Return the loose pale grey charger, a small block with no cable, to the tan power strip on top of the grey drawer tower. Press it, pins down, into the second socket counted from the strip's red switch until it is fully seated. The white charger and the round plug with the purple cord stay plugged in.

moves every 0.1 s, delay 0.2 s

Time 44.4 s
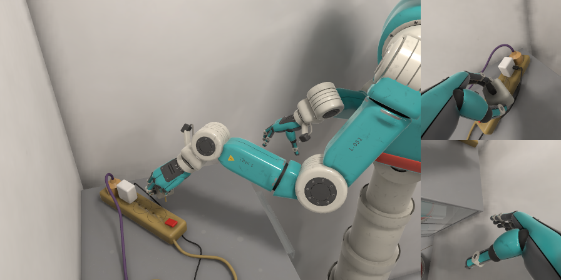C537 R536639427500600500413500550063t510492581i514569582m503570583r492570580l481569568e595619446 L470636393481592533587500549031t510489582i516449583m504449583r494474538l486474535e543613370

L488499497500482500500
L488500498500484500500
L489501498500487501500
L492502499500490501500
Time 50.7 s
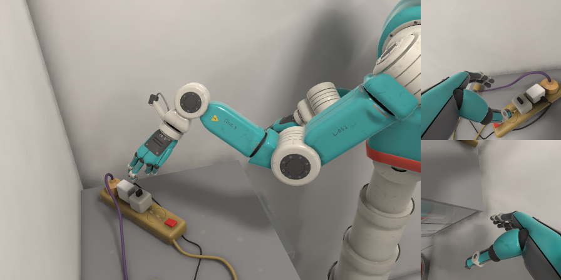C537 R536639427500600500413500550063t510492581i514569582m503570583r492570580l481569568e595619446 L464618388470592523559499581046t510497582i516441583m504441583r494473544l486474539e534606380

hold
hold
hold
hold
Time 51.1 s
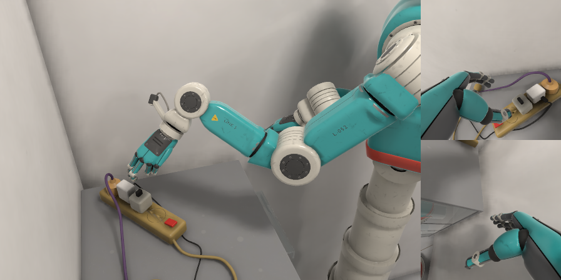C537 R536639427500600500413500550063t510492581i514569582m503570583r492570580l481569568e595619445 L464618388470593523559499581046t510497582i516441583m504441583r494473544l486474539e534606380

hold
hold
hold
hold
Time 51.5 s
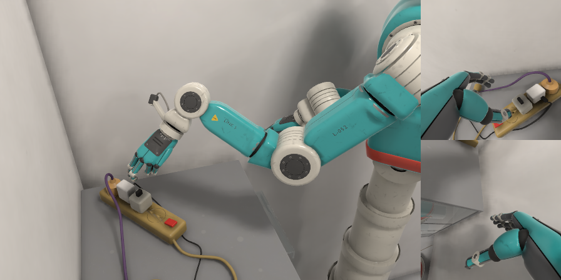C537 R536639427500600500413500550063t510492581i514569582m503570583r492570580l481569568e596619445 L464618388470593523559499581046t510497582i516441583m504441583r494473544l486474539e534606380

done
